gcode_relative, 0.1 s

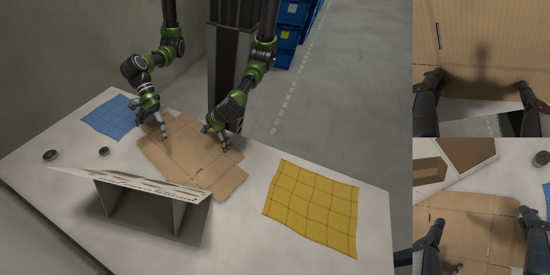R 504 -19 139, 31 8 -95, -2 -100 -9, 126, tips 0 -75 145, 12 73 147, -12 74 146. L 323 174 16, 1 0 -100, -24 -97 -1, 126, tips 0 75 145, 12 -74 147, -12 -74 147. Base. Camera 818 469 693, -54 -37 -76, -55 83 -2

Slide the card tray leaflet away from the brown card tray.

T2 G91 G1 X0.0 Y0.0 Z0.0 A0.0 B0.0 C0.0 S117.1
